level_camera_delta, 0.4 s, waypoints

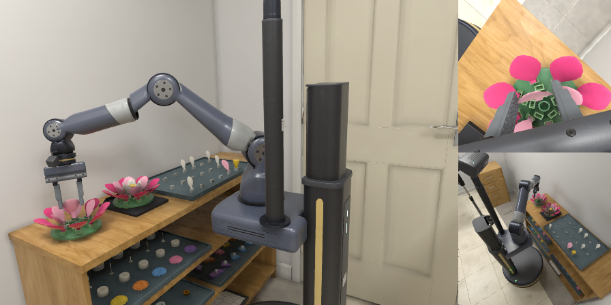R -500 349 920, 8 99 -15, -90 1 -43, 47. Base. Camera 468, -1 22 97, 100 4 0

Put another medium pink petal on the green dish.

R500533500500500500499
